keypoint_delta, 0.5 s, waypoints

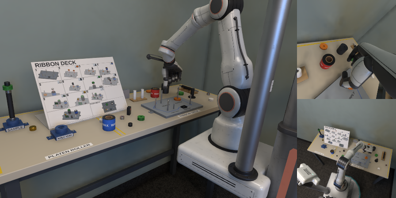R 139 378 1363, 2 100 3, 34 -3 94, 28, tips 23 32 155, 24 101 156, 9 62 105, -14 57 90, -31 57 83. Base. Camera 450, 2 32 95, 100 -5 0

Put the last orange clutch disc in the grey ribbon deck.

R399516610498500506503500494t500499499i500500500m500500500r500500503l501499501 B500500500
